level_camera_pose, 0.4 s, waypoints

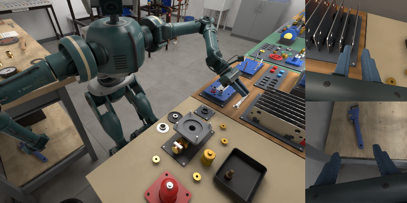R -655 776 487, -62 69 37, 51 0 86, 60. L 424 442 554, 62 48 -62, -71 1 -71, 20. Base. Camera 1354, 1 67 74, 100 -1 0
R336694372438569537551500586060 L606611389562548438429501429020 B500500500

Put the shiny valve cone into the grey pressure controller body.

L608614387562547437429500430020
